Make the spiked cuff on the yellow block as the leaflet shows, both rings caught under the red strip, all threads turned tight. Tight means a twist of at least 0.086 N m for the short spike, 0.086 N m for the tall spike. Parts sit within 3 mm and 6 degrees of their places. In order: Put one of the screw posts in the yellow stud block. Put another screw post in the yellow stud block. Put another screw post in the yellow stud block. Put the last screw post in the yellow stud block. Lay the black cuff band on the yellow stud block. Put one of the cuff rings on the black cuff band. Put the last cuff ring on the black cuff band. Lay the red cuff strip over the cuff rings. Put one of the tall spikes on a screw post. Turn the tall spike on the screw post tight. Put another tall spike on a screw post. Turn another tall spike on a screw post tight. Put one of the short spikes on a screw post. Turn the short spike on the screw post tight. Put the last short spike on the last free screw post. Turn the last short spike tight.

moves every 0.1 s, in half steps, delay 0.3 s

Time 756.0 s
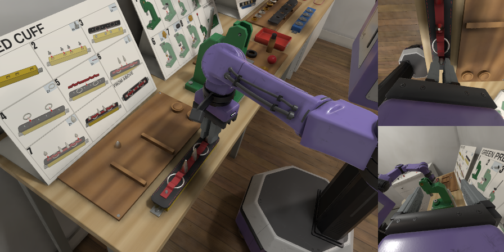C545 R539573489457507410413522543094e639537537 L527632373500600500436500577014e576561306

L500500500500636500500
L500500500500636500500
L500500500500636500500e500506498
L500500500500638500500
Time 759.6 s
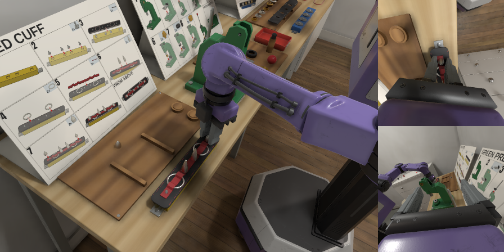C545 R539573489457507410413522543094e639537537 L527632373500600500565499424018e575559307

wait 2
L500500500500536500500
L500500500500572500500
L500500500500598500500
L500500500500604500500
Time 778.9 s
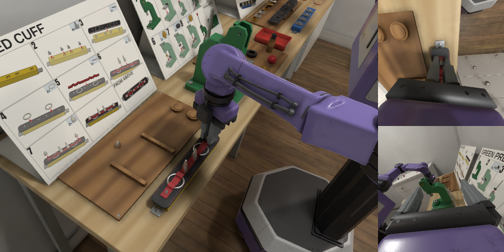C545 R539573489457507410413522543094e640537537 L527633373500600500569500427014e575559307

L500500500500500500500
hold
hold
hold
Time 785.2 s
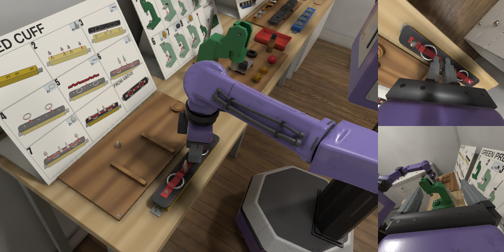C545 R539573489457507410413522543094e640537537 L518633357500600500494500400014e580567303

hold
hold
hold
hold
hold
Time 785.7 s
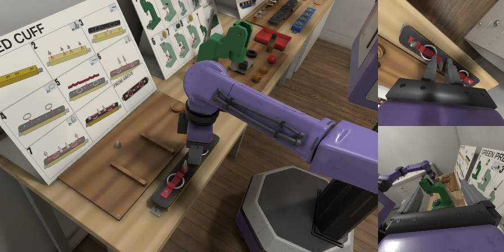C545 R539573489457507410413522543094e640537537 L518633357501600500494500400024e580567303

L498476502
L494454503500496500506
L484444505500478502500
L470452507500452500500
L455468510500418500500
L441482511500392500500
L433492514500378500500
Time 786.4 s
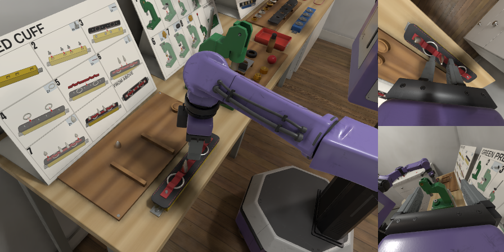C545 R539573489457507410413522543094e640537537 L517627358500600500498500400030e580566303

L427496516500372500500
L425498519500370502500
L425500519500370502500
L425500517500370502500
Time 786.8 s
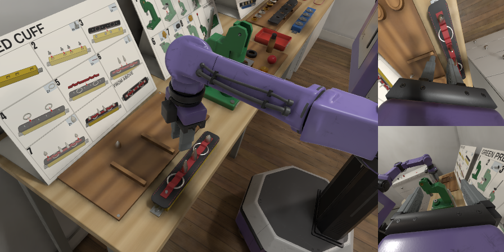C545 R539573489457507410413522543094e640537537 L507623360500600500553500415030e573555309

L425500517500370502500
L425500517500370502500
L427500516500372502500
L429502516500372502500
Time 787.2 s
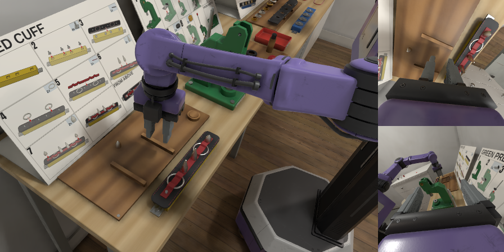C545 R539573489457507410413522543094e640537537 L494622363501600500598499478030e564550320

L433508514500374502500
L441516511500384502500
L451528508500404502500
L464540507500438502500
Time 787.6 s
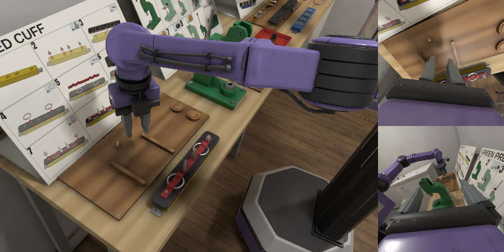C545 R539573489457507410413522544094e640537537 L481623366501600500584499554030e556549332

L476550504
L488544501
L494530499
L498514498
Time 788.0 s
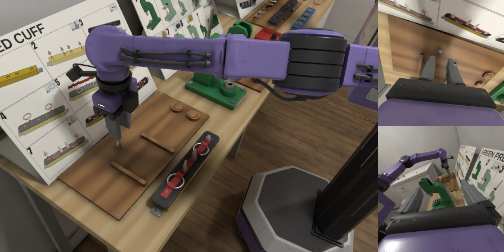C545 R539573489457507410413522543094e640537537 L472627368501600500538499592030e550554342

hold
hold
hold
L500516498498500500497
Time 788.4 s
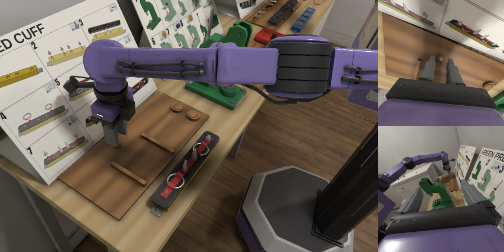C545 R538573489457507410413522543094e640537537 L471633368500600500535500594030e549558344

L500530498
L502534500
L500526500
hold
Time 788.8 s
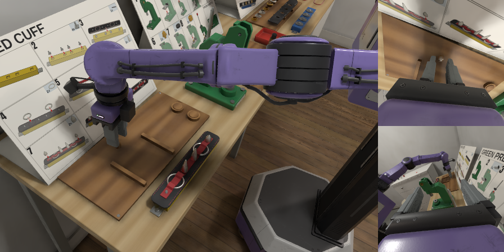C545 R539573489457507410413522543094e640537537 L471633368500600500535500594028e549558344

hold
L500500500
hold
hold
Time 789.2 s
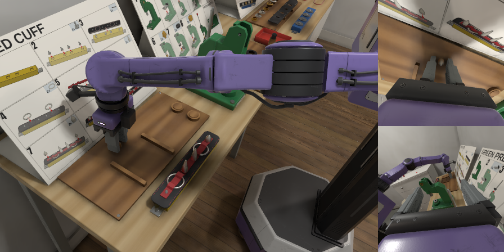C545 R538573489457507410413522543094e640537537 L471639368500600500535500594027e548560345

L500500500500500500473
hold
hold
hold
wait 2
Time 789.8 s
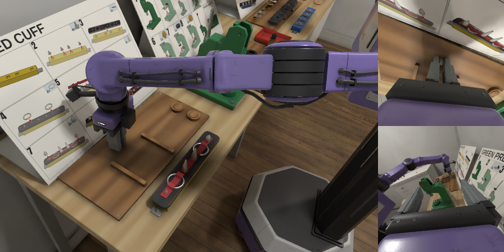C545 R539573489457507410413522543094e640537537 L471639368500600500535500594014e548560345

L502474500
L502450498
L507428491
L515424485500494500500
L522436476500462498500
L530454471500424498500
L535472463500394498500
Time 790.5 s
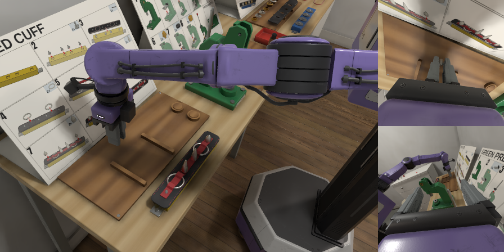C545 R538573489457507410413522543094e640537537 L471632367500600500535500594014e549557343

L540484456500378500500
L546492450500372500500
L550496448500370500500
L552498447500370498500
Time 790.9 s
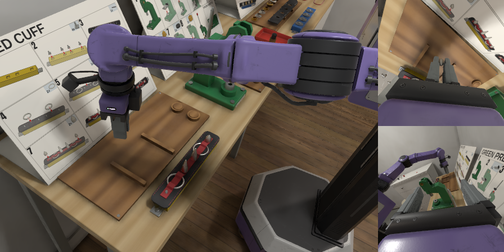C545 R539573489457507410413522543094e640537537 L475623363500600500508500600014e553551335

L552500447502370498500
L551502445500370498500
L551500445500368500500
L551500445500368498500
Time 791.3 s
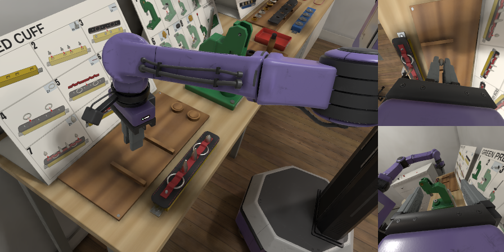C545 R539573489457507410412522543094e640537537 L484621353499600500428500570014e561551323

L551500445500368498500
L549504446500370498500
L546508450500374498500
L537518461500402498500
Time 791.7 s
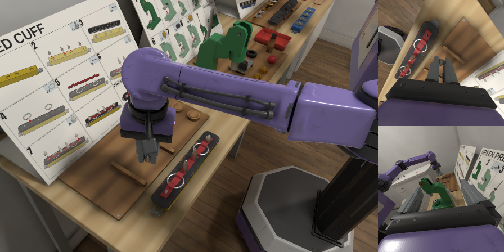C545 R539573489457507410412522543094e640537537 L493621344499600500400499497014e570555312

L526528472500434498500
L515530485498468498500
L507524493
L502514498
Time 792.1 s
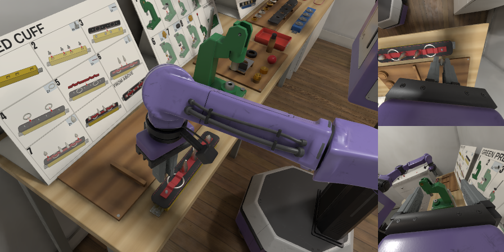C545 R539573489457507410412522543094e640537537 L501623335500600501429500430014e579564304

hold
hold
hold
L500504500500486502500
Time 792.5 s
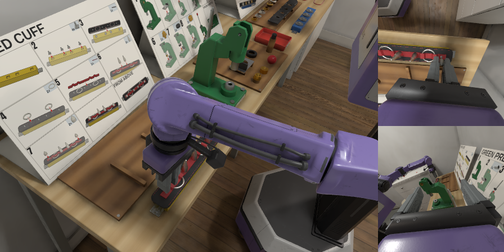C545 R539573489457507410413522543094e640537537 L503627333500600500439500421014e580567303

L500510500500472502500
L500512500502462500500
L500514500502462500500
L500512500500462500500
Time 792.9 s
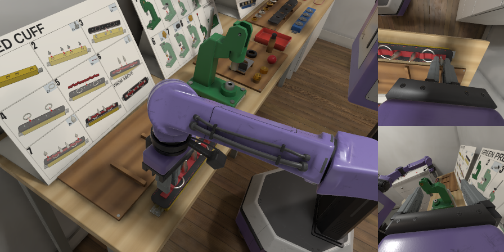C545 R539573489457507410413522543094e640537537 L503628333500600500443500418014e581567303

L500514498500466500500
L500510500500478500500
L500510500
L500508500
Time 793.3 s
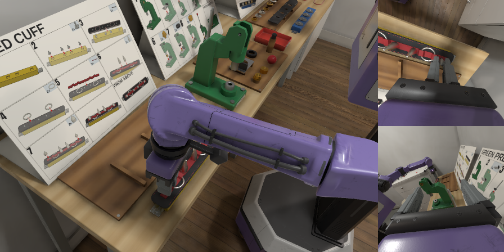C545 R539573489457507410413522543094e640537537 L503630333500600500463500407014e581567303

L500508500
hold
hold
hold
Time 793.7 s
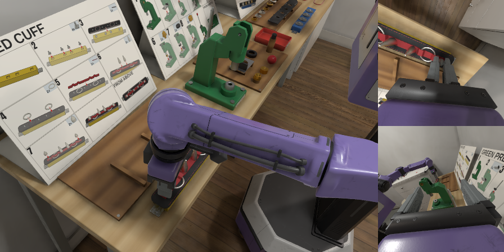C545 R539573489457507410413522543094e640537537 L503632333500600500470500405014e580567303

L500502500500548500500
L500502500500596500500
L500502500500632500500
L500502500500642500500
L500502500500644500500
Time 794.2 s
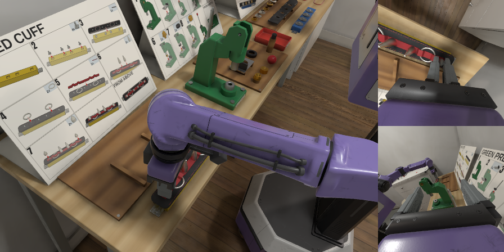C545 R539573489457507410413522543094e640537537 L503632333500600500469500405014e580567303

L500502500500644500500
L500502500500644500500
L502502500500644500500
L502502500500644500500
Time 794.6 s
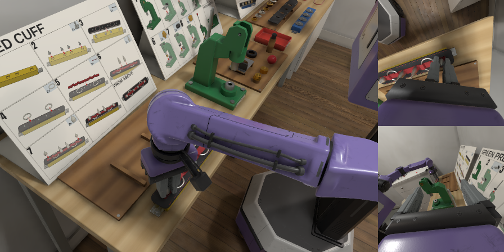C545 R539573489457507410413522543094e640537537 L503632333500600500407500464014e580567303

L502502500502644500500
L502502500502646500500
L500502500500646500500
L500502500500644500500
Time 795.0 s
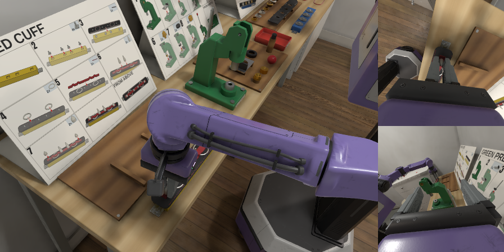C545 R539573489457507410413522543094e640537537 L503632333500600500413500549014e580567303

L500502500500644500500
L500502500500644500500
L500502500500644500500
L500500500500644500500
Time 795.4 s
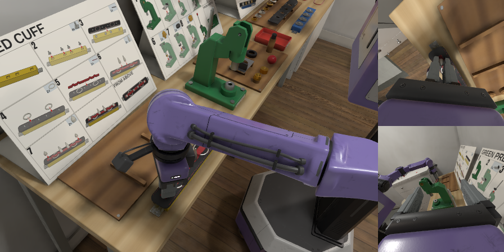C545 R539573489457507410413522543094e640537537 L503632333500600500483500598014e580567303

L500500500500644500500
L500500500500644500500
L500500500500644500500
L500500500500644500500
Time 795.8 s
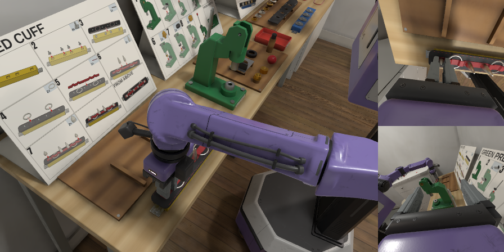C545 R539573489457507410413522543094e640537537 L503632333500600499565500576014e580567303

L500500500500644500500
L500500500500644500500
L500500500500644500500
L500500500500644500500
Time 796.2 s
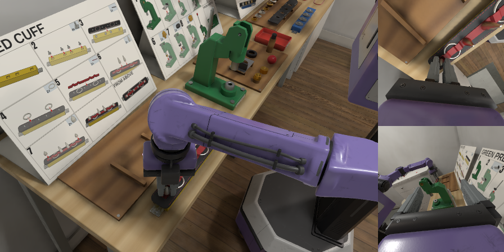C545 R539573489457507410413522543094e640537537 L503632333500600499600500498014e580567303

L500500500500636500500
L500500500500596500500
hold
hold
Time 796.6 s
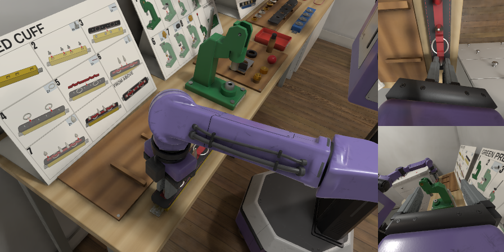C545 R539573489457507410413522543094e640537537 L503632333499600500562500422014e581567303

hold
hold
L500500500500500500510
L500500500500500500508
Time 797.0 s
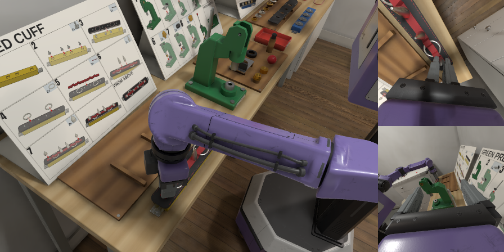C545 R539573489457507410413522543094e640537537 L503632333499600500525500403014e581567303

hold
hold
L500500500500494500500
L500500500500454500500
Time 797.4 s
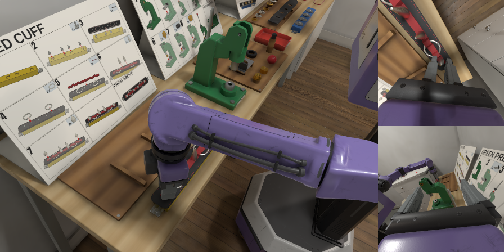C545 R539573489457507410413522543094e640537537 L503632333499600500525500403022e581567303

L500498500500410500500
L500498500500376500500
L500498500500366500500
L502500500500362500500
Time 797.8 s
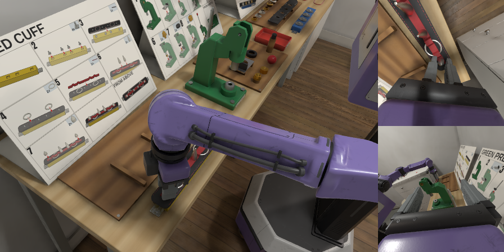C545 R539573489457507410413522543094e640537537 L503633333499600500532500405022e580567303

L502500500500362500500
L500500500500362500500
L500500500500364500500
L500500500500364500500
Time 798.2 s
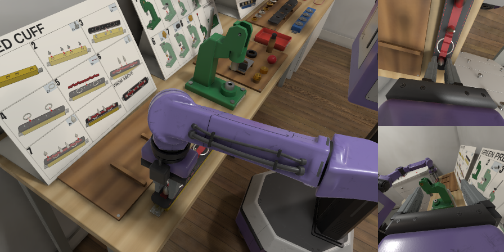C545 R539573489457507410413522543094e640537537 L503632333500600500594500465022e580567303

L500500500500362500500
L500500500500362500500
L500500500500362500500
L500500500500362500500
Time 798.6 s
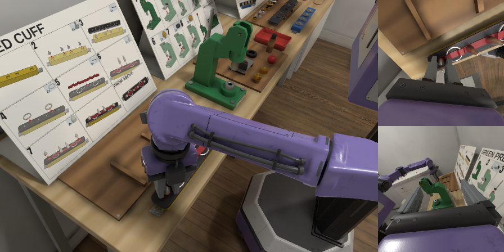C545 R539573489457507410413522543094e640537537 L503632333500600500593500537022e580567303

L500500500500362500500
L500500500500362500500
L500500500500364500500
L500498500500364500500
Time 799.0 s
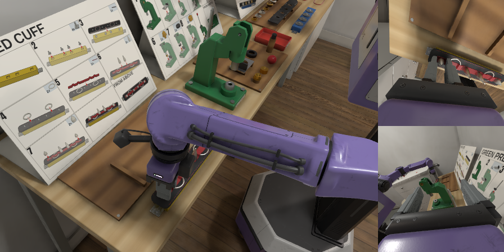C545 R539573489457507410413522543094e640537537 L503632333501600500524500597022e580567303

L500498502500364500500
L502500502500362498500
L502500500500362498500
L500500500500362500500
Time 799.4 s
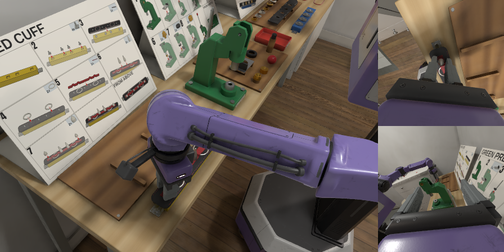C545 R539573489457507410413522543094e640537537 L503632333500600501444500583022e580567303

L500500500498362500500
L500500500500362500500
L500500500500362500500
L500498500500364500500
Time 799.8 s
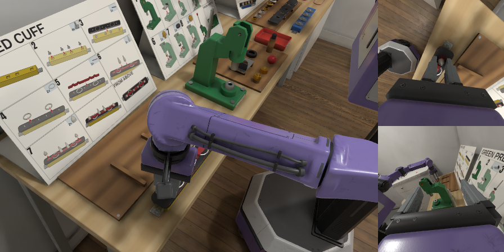C545 R539573489457507410413522543094e640537537 L503632333500600501401500513022e580567303

L500498500500364500500
L500500500500364500500
L500500500500370500500
L500500500500408500500
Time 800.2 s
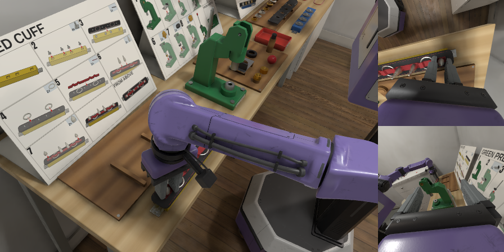C545 R539573489457507410413522543094e640537537 L503632333500600500424500435022e581567303

L500500500502454500478
L500500500502486500500
hold
hold
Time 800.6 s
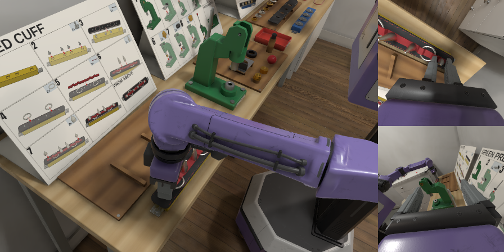C545 R539573489457507410413522543094e640537537 L503632333499600500479500402022e581567303

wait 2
L500500500500546500500
L500500500500592500500
L500500500500626500500
L500500500500634500500
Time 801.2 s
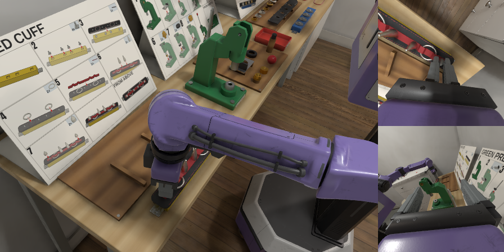C545 R539573489457507410413522543094e640537537 L503632333499600501485501401014e581567303

L500500500500636500500
L502500500500638500500
L502500500500638502500
L502500500500638502500
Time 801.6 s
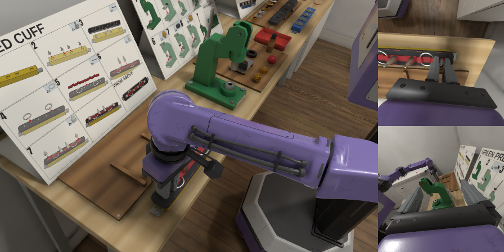C545 R539573489457507410413522543094e640537537 L503632333500600501429501429014e580567303

L500500500500636500500
L500500500500636500500
L500500500500636500500
L502500500500636502500
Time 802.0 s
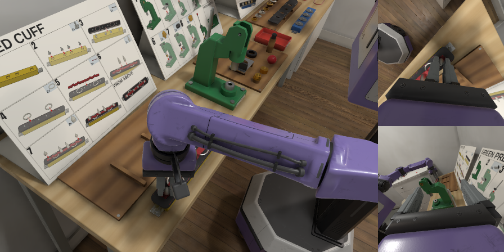C545 R538573489457507410413522543094e640537537 L503632333500600501400500495014e580567303

L502500500500636500500
L502500500500636500500
L500500500500638500500
L500500500500638500500
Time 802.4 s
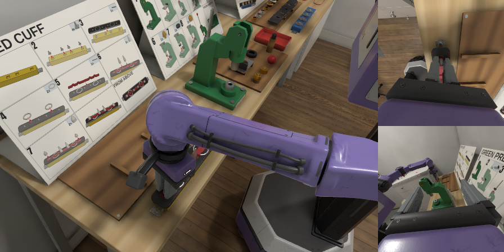C545 R539573489457507410413522543094e640537537 L503632333501600501429500571014e580567303

L500500500500638500500
L500500500500636500500
L500500500500636500500
L500500500500636500500
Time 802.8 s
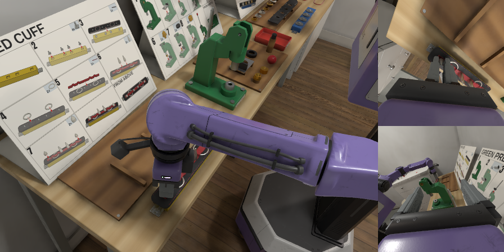C545 R539573489457507410413522543094e640537537 L503632333501600500516500599014e580566303

L500500500500636500500
L500500500502636500500
L500500500502636500500
L500500500500638500500
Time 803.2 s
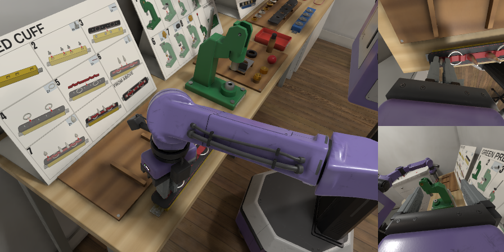C545 R539573489457507410413522543094e640537537 L503632333500600499578500563014e580566303

L500500500500638500500
L500500500500636500500
L500500500500636500500
L500500500500628500500
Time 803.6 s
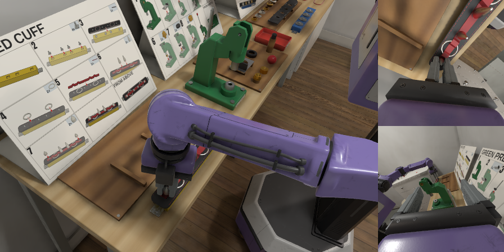C545 R539573489457507410413522543094e640537537 L503632333500600500597500475014e580567303

L500500500500590500500
L500500500500546500500
hold
hold
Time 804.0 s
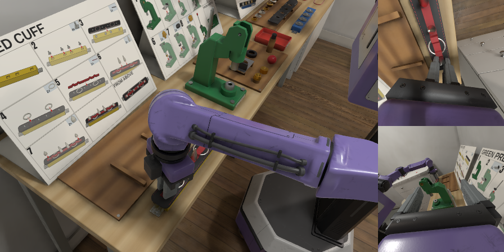C545 R539573489457507410413522543094e640537537 L503633333499600500547500412014e580567303

hold
L500500500500500500510
L500500500500500500508
L500500500500492500500
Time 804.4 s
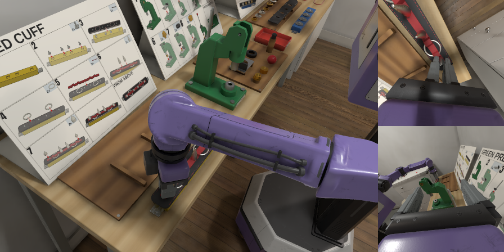C545 R539573489457507410413522543094e640537537 L503633333499600500528500404014e580567303

L502498500500454500500
L502498500500410500500
L500498502500378500500
L500500502500366500500
